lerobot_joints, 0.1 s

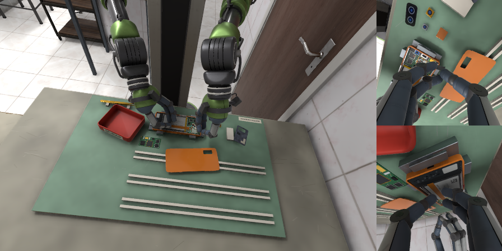R joints -26 -8 84 -2 -27 -120, 444 37 892, 8 63 -77, -96 26 11, 8, tips 0 -13 145, 12 12 147, -12 12 147. L joints -13 -6 93 -22 -57 -134, 474 148 915, -1 -10 -99, 91 41 -6, 0, tips 0 10 144, 12 -12 148, -12 0 143. Torso joints 827. Base. Camera 797 59 1388, -57 7 -82, -6 99 13
{"right_j1.pos": -26.1, "right_j2.pos": -7.8, "right_j3.pos": 83.6, "right_j4.pos": -2.4, "right_j5.pos": -27.4, "right_j6.pos": -120.2, "right_grip.pos": 6, "right_thumb_x.pos": 0.0, "right_thumb_y.pos": -12.9, "right_thumb_z.pos": 145.4, "right_index_x.pos": 11.5, "right_index_y.pos": 12.3, "right_index_z.pos": 146.5, "right_middle_x.pos": -11.5, "right_middle_y.pos": 12.1, "right_middle_z.pos": 146.6, "left_j1.pos": -13.2, "left_j2.pos": -5.5, "left_j3.pos": 93.2, "left_j4.pos": -21.7, "left_j5.pos": -56.7, "left_j6.pos": -133.6, "left_grip.pos": 0, "left_thumb_x.pos": 0.0, "left_thumb_y.pos": 10.0, "left_thumb_z.pos": 143.8, "left_index_x.pos": 11.5, "left_index_y.pos": -12.4, "left_index_z.pos": 148.1, "left_middle_x.pos": -11.5, "left_middle_y.pos": 0.0, "left_middle_z.pos": 143.1, "t1.pos": 827.2, "forward.pos": 0.0, "left.pos": 0.0, "turn_left.pos": 0.0}

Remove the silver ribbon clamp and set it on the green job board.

{"right_j1.pos": -26.5, "right_j2.pos": -7.6, "right_j3.pos": 81.9, "right_j4.pos": -3.6, "right_j5.pos": -26.1, "right_j6.pos": -119.1, "right_grip.pos": 10, "right_thumb_x.pos": 0.0, "right_thumb_y.pos": -13.2, "right_thumb_z.pos": 145.3, "right_index_x.pos": 11.5, "right_index_y.pos": 20.3, "right_index_z.pos": 150.4, "right_middle_x.pos": -11.5, "right_middle_y.pos": 12.4, "right_middle_z.pos": 146.5, "left_j1.pos": -10.2, "left_j2.pos": -3.6, "left_j3.pos": 90.4, "left_j4.pos": -26.3, "left_j5.pos": -59.5, "left_j6.pos": -124.0, "left_grip.pos": 0, "left_thumb_x.pos": 0.0, "left_thumb_y.pos": 4.0, "left_thumb_z.pos": 140.8, "left_index_x.pos": 11.5, "left_index_y.pos": -0.4, "left_index_z.pos": 143.1, "left_middle_x.pos": -11.5, "left_middle_y.pos": -0.5, "left_middle_z.pos": 143.4, "t1.pos": 826.4, "forward.pos": 0.1, "left.pos": -0.2, "turn_left.pos": 0.0}
